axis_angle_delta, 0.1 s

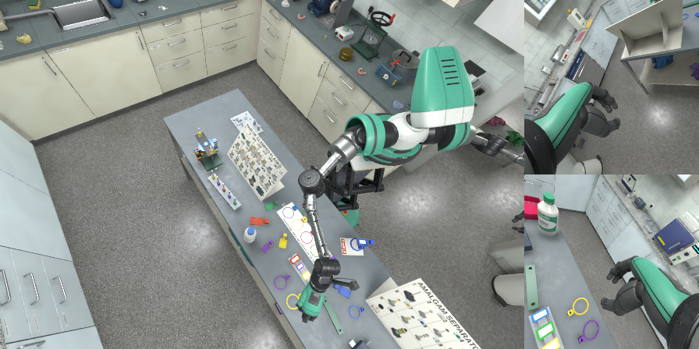R 609 -551 239, 5 2 -100, 86 -50 4, 38, tips 15 20 124, 24 73 126, 7 74 126, -10 40 66, -21 39 60. L 468 401 321, 0 0 -100, -92 39 0, 18, tips 15 -31 124, 23 -64 125, 6 -63 125, -10 -40 66, -22 -39 59. Base. Camera 536 -814 1214, -43 17 -88, 17 98 10

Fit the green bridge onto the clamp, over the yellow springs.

right position: -0.1 0.0 0.1; rotation: -0.02 -1.00 -0.02 0.1; gripper: 3.8; thumb: 0.0 0.0 0.0; index: 0.0 0.0 0.0; middle: 0.0 0.0 0.0; ring: 0.0 0.0 0.0; little: 0.0 0.0 -0.1
left position: -0.1 0.0 0.0; thumb: 0.0 0.1 0.0; index: 0.0 0.0 0.0; middle: 0.0 0.0 0.0; ring: 0.0 0.0 0.0; little: 0.0 0.0 0.0
base: 3.1 0.9 1.8
